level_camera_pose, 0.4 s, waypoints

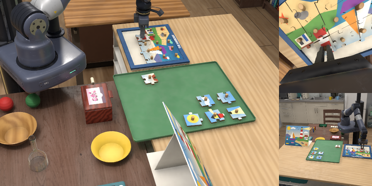R 47 973 1542, 0 100 0, 7 0 -100, 11. Base. Camera 1011, 2 66 75, 100 -3 0
R512743635500600500507500400011 B500500500

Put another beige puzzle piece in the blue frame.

R512745635500600500506500400000
